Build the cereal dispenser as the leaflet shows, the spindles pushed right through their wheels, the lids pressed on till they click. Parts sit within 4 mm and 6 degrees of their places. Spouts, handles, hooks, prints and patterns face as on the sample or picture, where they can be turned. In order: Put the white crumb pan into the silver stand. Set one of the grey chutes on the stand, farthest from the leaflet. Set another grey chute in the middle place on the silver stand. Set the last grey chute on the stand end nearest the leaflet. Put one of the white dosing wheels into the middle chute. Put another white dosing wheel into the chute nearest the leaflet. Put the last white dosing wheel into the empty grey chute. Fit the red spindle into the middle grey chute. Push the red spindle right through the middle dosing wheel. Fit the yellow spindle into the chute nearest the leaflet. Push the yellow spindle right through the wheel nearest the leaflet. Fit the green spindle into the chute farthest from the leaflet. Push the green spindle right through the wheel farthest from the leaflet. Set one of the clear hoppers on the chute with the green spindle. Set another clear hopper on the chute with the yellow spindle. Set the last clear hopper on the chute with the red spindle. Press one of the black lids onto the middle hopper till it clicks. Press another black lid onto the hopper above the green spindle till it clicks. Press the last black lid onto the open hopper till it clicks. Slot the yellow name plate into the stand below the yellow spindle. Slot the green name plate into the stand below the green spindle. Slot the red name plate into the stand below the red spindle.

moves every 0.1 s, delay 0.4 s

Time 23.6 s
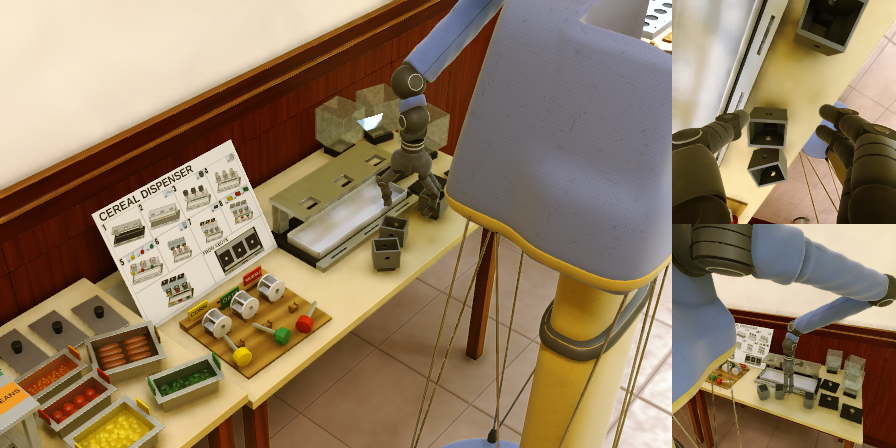C537 R552853741500600500596500471091t500443676i515556678m485556678e620707802

R480505481
R487510487
R495508494
hold
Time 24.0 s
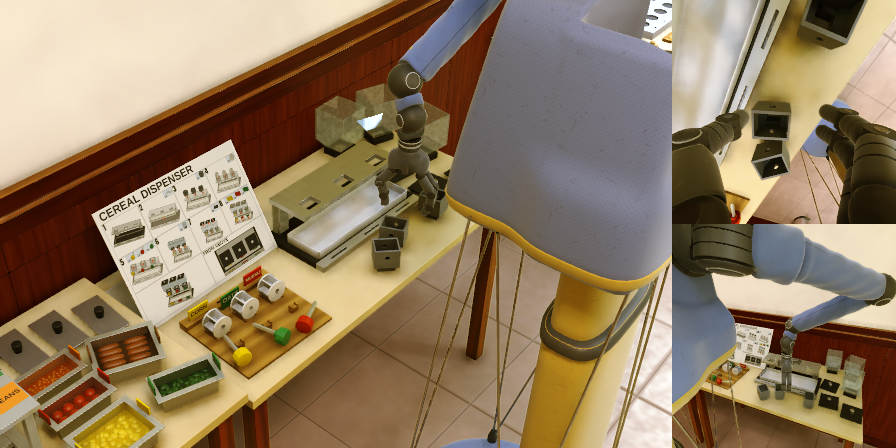C537 R549850737499600500596501471091t500443676i515556678m485556678e615707802

hold
hold
hold
hold
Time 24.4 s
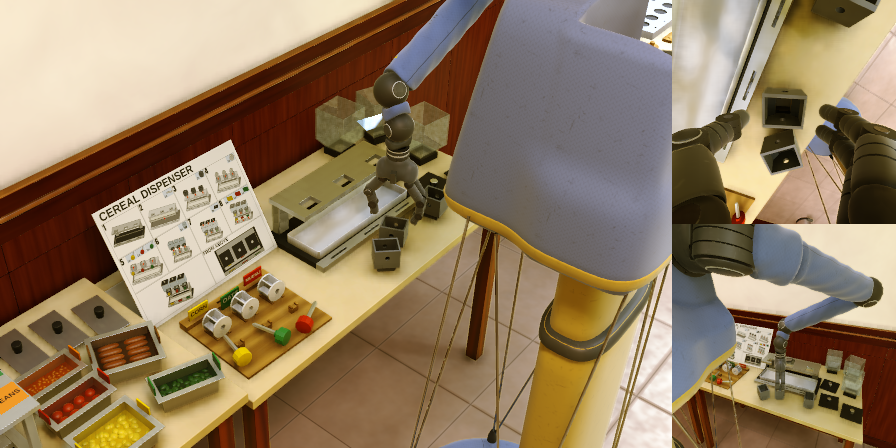C537 R543853732501600501596500471091t500443676i515556678m485556678e606711799

hold
R500499499
hold
hold
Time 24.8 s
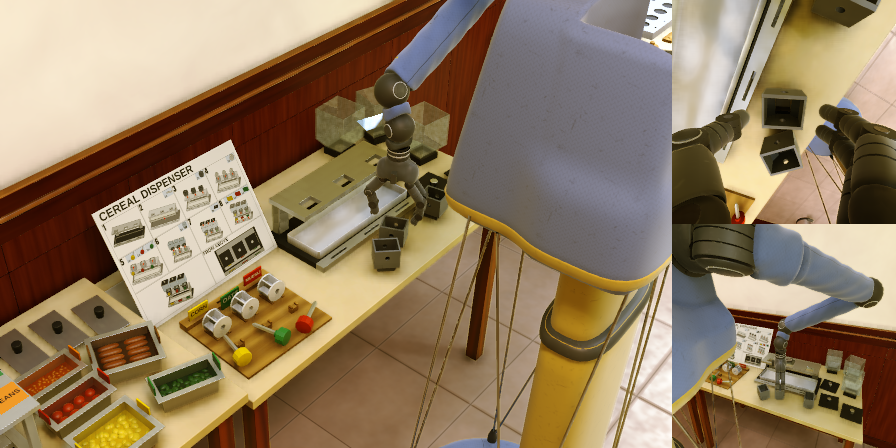C537 R543853732500600501596500471091t500443676i515556678m485556678e606711799

R500510498t500506500i500495500m500495500
R500520498e499511497
R500525498m500495500e500515496
R499521499500500501500t500505500i500495500m500495500e500512496
R500515498t500505500i500495500m500495500
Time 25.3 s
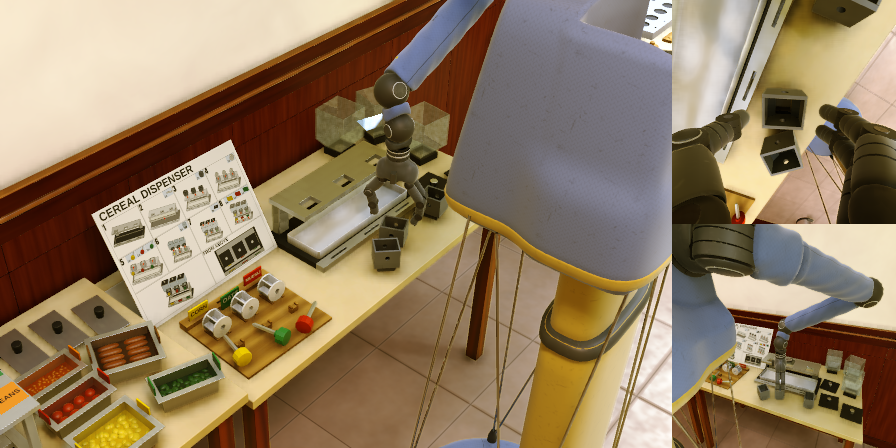C537 R543854732500600501596500471091t500443676i515556678m485556678e606711799

R500507499t500505500i500495500m500495500
R500502498t500505500i500495500m500495500
Rt500505500i500495500m500495500
Rt500505500i500495500m500495500
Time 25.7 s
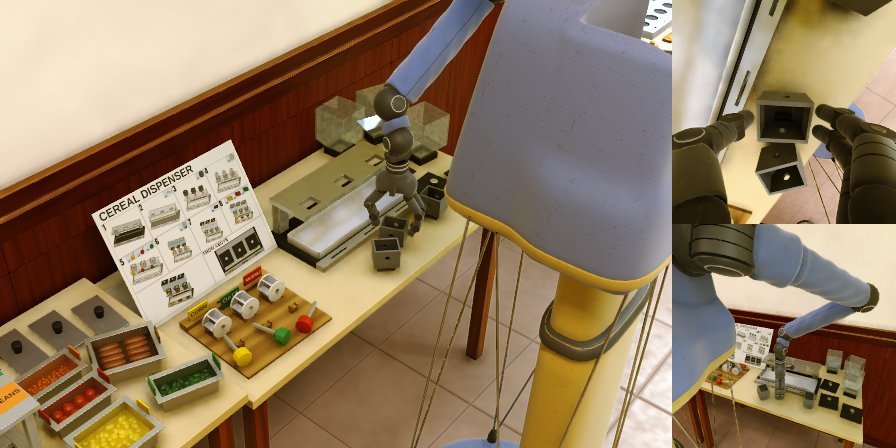C537 R543864732500600500596500471078t500449676i515550678m485550678e605716797

Rt500505500i500495500m500495500
Rt500503500i500497500m500498500
Rt500511498i500492498m500492499
Rt500518496i500486497m500487498
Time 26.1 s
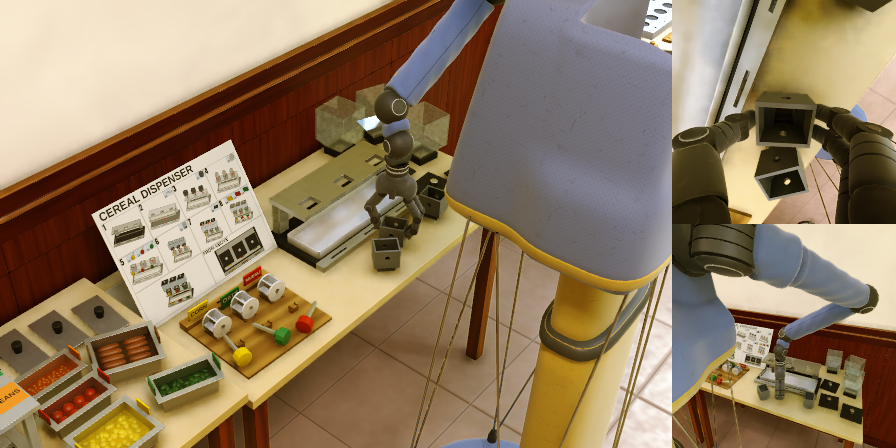C537 R542865732500600500596500471067t500455676i515544678m485544678e605717797

Rt500521495i500484497m500485497
R500497499t500521495i500484497m500484497
R500489499
R500477500
R499462503
R498451508500499500500
